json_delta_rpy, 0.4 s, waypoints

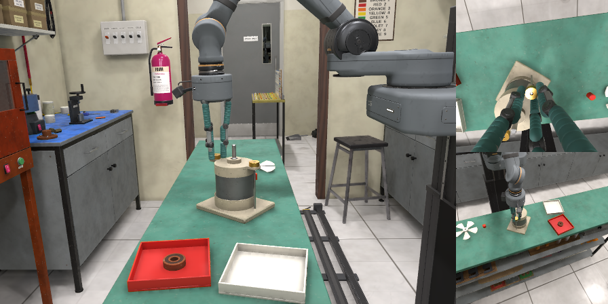R 543 -32 999, -1 0 -100, 58 -81 0, 26. Base. Camera 458 898 1232, 6 -97 -24, -100 -5 -3

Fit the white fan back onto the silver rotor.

{"arm": {"position": {"x": -0.1, "y": 0.3, "z": -0.1}, "rotation": {"roll": 0.1, "pitch": -0.1, "yaw": -0.5}, "grip": 0.28}, "base": {"forward": 0.0, "left": -0.2, "turn_left": 0.0}}
